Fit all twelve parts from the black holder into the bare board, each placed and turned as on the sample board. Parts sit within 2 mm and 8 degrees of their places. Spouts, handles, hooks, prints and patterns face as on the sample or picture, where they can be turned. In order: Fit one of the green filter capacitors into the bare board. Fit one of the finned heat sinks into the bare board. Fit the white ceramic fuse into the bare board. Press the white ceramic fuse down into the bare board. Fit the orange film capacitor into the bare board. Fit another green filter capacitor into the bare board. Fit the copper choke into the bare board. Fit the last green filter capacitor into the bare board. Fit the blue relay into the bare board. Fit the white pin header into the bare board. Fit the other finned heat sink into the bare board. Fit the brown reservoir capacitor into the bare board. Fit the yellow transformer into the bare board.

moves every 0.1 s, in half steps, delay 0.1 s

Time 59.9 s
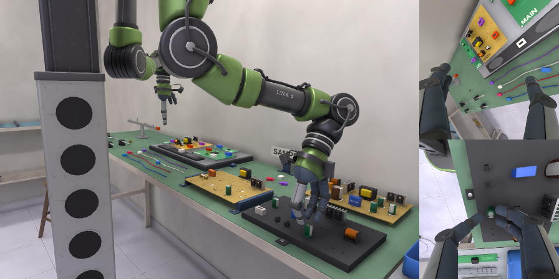C512 R554574389500600500578500562022t500480645i512519646m488519646e489488383 L454534566509584554486555417126t500575645i512426647m488426647e436487466

R500520500
R499520498
R499516498
R499512498
hold
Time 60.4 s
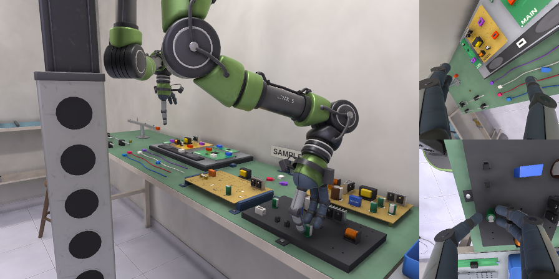C512 R554578389500600500578500562023t500479645i512520647m488519647e490488384 L454534566509584554486555417126t500575645i512426647m488426647e436487466

hold
hold
hold
Rt500505500i500495500m500495500
hold
Rt500505500i500495500m500494500
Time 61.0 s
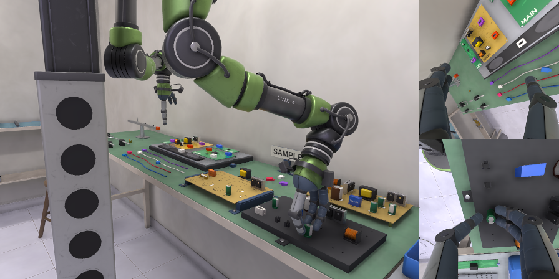C512 R554578389500600500578500562019t500481645i512518647m488518647e490488384 L454534566509584554486555417126t500575645i512426647m488426647e436487466

Rt500505500i500494500m500494500
Rt500505500i500495500m500494500
Rt500505500i500494500m500497500
Rt500499500i500494500m500499499
Ri500494500
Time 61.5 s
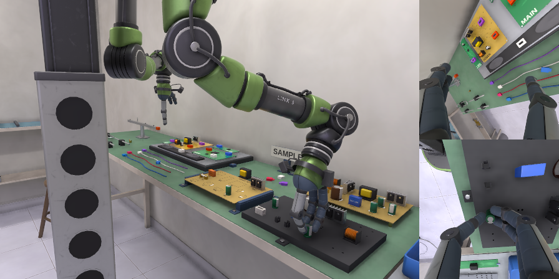C512 R554578389500600500578500562008t500487646i512510647m488513648e490488384 L454534566509584554486555417126t500575645i512426647m488426647e436487466

Rt500503499i500499499m500496499
Rt500508497i500498498m500494498
Rt500510497i500498498m500493498
Ri500496498
R500494500
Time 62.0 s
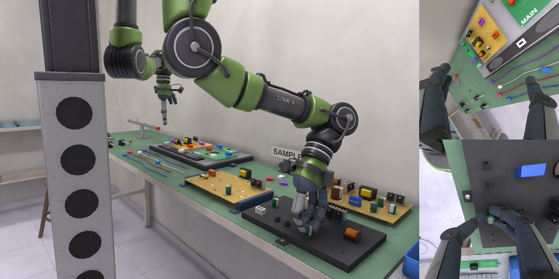C512 R554578389500600500578500562006t500488645i512509647m488513647e490488384 L454534566509584554486555417126t500575645i512426647m488426647e436487466

R498484501500500497500m500492497
R495474506501506494500
R487468517501516492500i500495498
R478470528503528490500
R472476537505538489500m500491497
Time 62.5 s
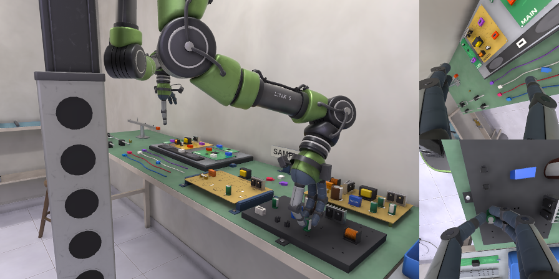C512 R553575391503600500581498559006t500488645i512508646m488513647e488488383 L454534566509584554486555418126t500575645i512426647m488426647e436487466

R469482547506544491500
R467488551507548493500
R467492553508550497500t500508497
R467496553509550499500t500509497i500495498
R467498553508550501500t500509496m500490496
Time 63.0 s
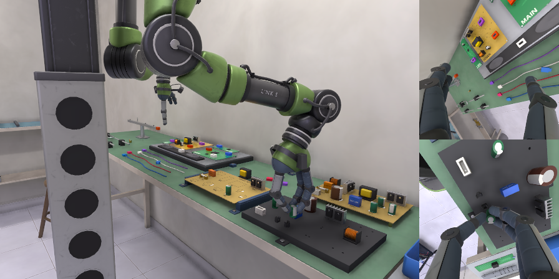C512 R547572400509600502595491531006t500488645i512508646m488513647e481488381 L454534566509584554486555417126t500575645i512426647m488426647e436487466

R467498553508548504500
R467498553506548505500i500494498
R468498555505548504500
R468500555504550505500
R468500555504550505500
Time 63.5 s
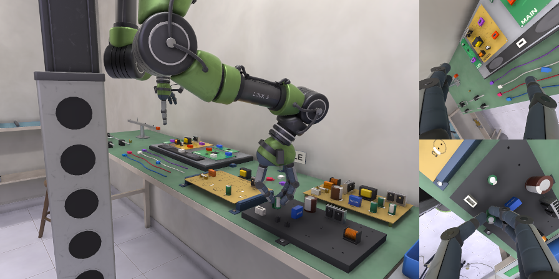C512 R541572411508600503600492498005t500488645i512508646m488513647e479487379 L454534566509584554486555417126t500575645i512426647m488426647e436487466

R468500555504550505500
R467498553504550505500
R467498553502550503500
R467498553502550503500
R468500555501550504500
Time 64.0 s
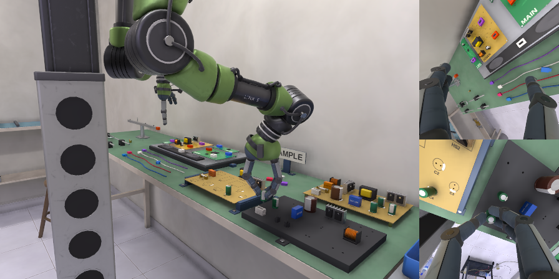C512 R535572423506600501593495464005t500488645i512508646m488513647e477487377 L454534566509584554486555417126t500575645i512426647m488426647e436487466

R467500553501550504500
R467500553500550503500
R467502553500548503500
R469502552500546503500
R472504547500540503500
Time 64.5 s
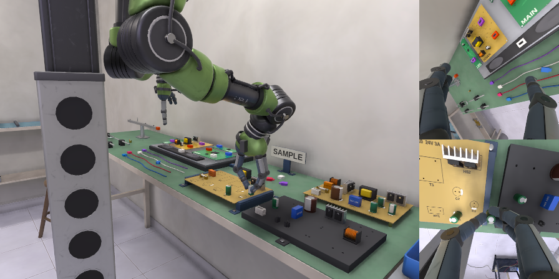C512 R529572433504600499576496435005t500488645i512508646m488513647e476486373 L454534566509584554486555417126t500575645i512426647m488426647e436487466

R475506538500532503500
R481510528500522500500
R488510518500512500500
R494510509
hold
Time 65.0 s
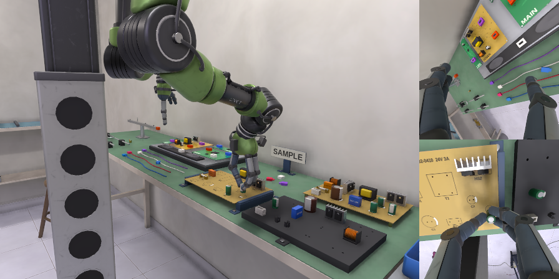C512 R525573440502600497563496422005t500488645i512508646m488513647e478486371 L454534566509584554486555417126t500575645i512426647m488426647e436487466

R497504500
hold
hold
hold
R502500499497494502500
R504502499494490502500
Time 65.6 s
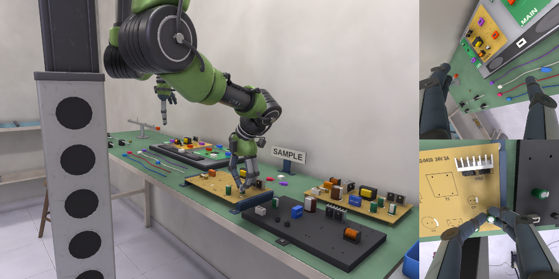C512 R524574440502600497563497422005t500488645i512508646m488513647e478486371 L454534566509584554486555417126t500575645i512426647m488426647e436487466

R506502501
R502504499
R499506498498498501500
R498506497
R498506497t500508497i500495498m500489495
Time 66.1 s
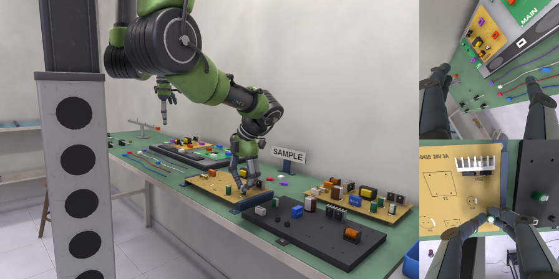C512 R525575440501600495566495425005t500488645i512508646m488513647e480487373 L454534566509584554486555417126t500575645i512426647m488426647e436487466

R499506498
R499508498
R500508500
hold
hold
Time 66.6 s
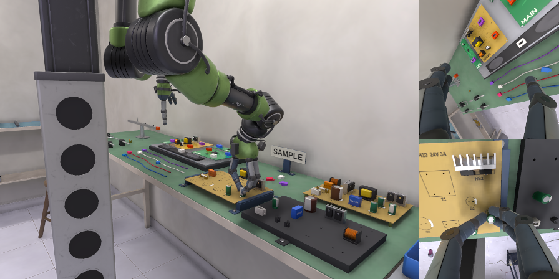C512 R525577440501600495566495425005t500488645i512508646m488513647e480487373 L454534566509584554486555417126t500575645i512426647m488426647e436487466

hold
Rt500506498i500497498m500492497
R499500498t500502499i500499499m500497499
Rt500499500i500501500m500501500
Rt500498500i500502500m500502500
Rt500497500i500503500m500503500
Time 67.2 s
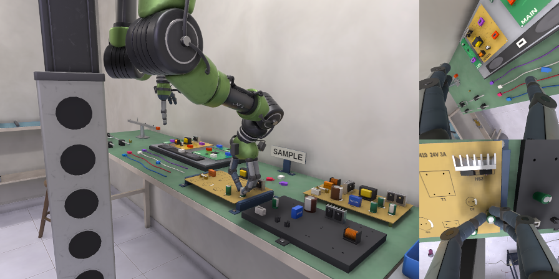C512 R525577440501600495566495425007t500487645i512509646m488514647e480487373 L454534566509584554486555417126t500575645i512426647m488426647e436487466

Rt500496500i500504500m500504500
Rt500488500i500517500m500512499
Rt500487500i500521500m500514499
Ri500514500m500509499
Ri500506500m500503500
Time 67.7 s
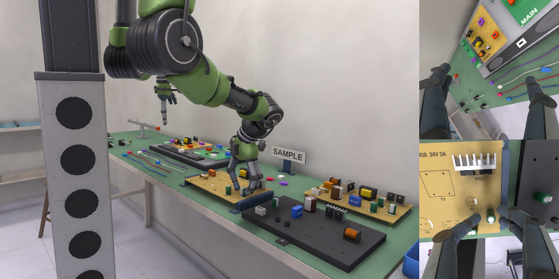C512 R525577440501600495566495425034t500475645i512525646m488526646e480487373 L454534566509584554486555417126t500575645i512426647m488426647e436487466

hold
Ri500499500
hold
R499498498
R499494498
R502478496
R509464489
R533456464
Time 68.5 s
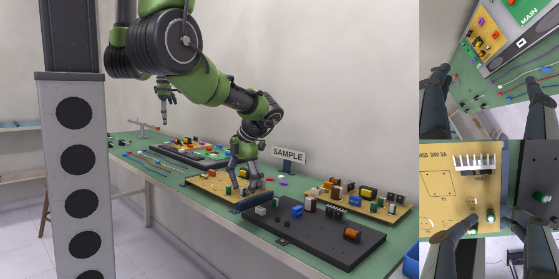C512 R525576440501600495566495425038t500472645i512527646m488527646e480487373 L454534566509584554486555417126t500575645i512426647m488426647e436487466

R559458435503502500500
R583472410
R597484396503502500500
R603494389503502500500
R606498387
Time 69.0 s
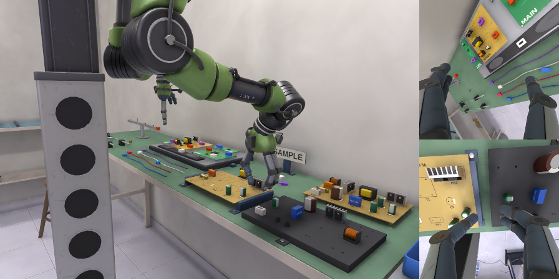C512 R537569429501600497565497424038t500472645i512527646m488527646e477487376 L454534566509584554486555417126t500575645i512426647m488426647e436487466

R606500387502504499500
R606500387
R605500385500504500500
R606500387501502502500
R603504389501502502500
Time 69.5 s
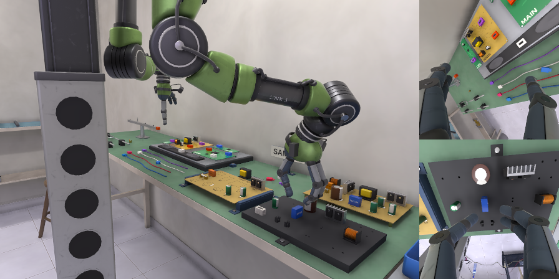C512 R558569407501600499564499423038t500472645i512527646m488527646e487488383 L454534566509584554486555417126t500575645i512426647m488426647e436487466

R596508397503502500500
R576514418
R553518440
R530518466
R513516483
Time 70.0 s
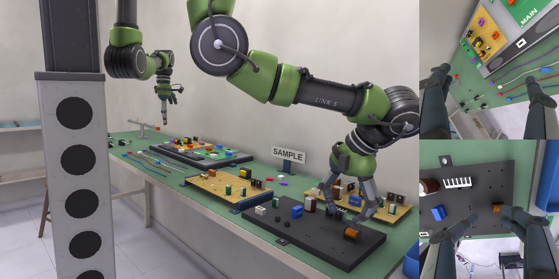C512 R575571388500600501563501422038t500472645i512527646m488527646e505487382 L454534566509584554486555418126t500575645i512426647m488426647e436487466

hold
hold
hold
hold
R498506497
R498514494
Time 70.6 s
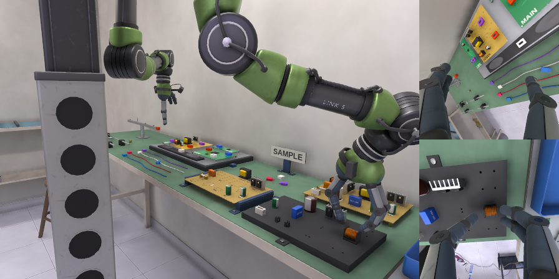C512 R577573386500600500563500422038t500472645i512527646m488527646e508487382 L454534566509584554486555418126t500575645i512426647m488426647e436487466

R498522494
R498524494500498500500
R498522497
R498518497
hold
